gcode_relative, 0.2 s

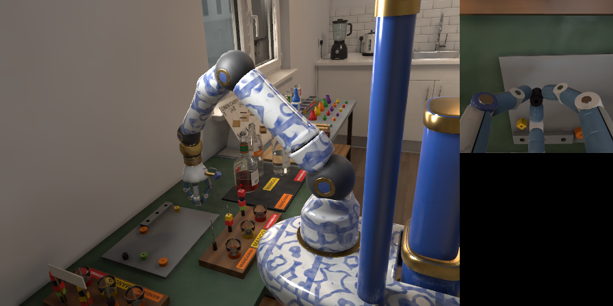R 528 -95 106, 1 -1 -100, 49 87 0, 14, tips 0 -15 147, 14 8 146, -12 7 147. Base. Camera -103 709 707, 48 -79 -39, -87 -48 -9

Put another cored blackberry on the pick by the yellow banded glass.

G91 G1 X-36.1 Y5.1 Z21.2 A0.4 B0.0 C-0.5 S0.0
M100 (index) -1.1 -0.7 -0.4
